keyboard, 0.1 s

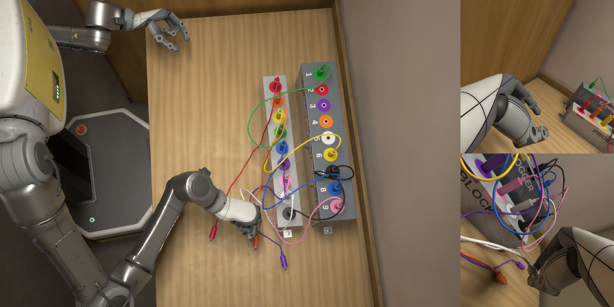R 44 1344 120, 16 85 -50, 98 -21 -4, 1, tips 17 39 134, 17 64 136, 7 48 68, -11 47 60. L -151 1299 658, 66 51 -56, -65 0 -76, 12, tips 15 -30 134, 17 -71 135, 7 -47 80, -11 -44 71. Base. Camera 1460, -1 97 24, 100 1 0

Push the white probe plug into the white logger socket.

R> d3 r8 w13 i3 e2 l2 x1 thumb 0 -2 1 index 0 1 1 L> x1
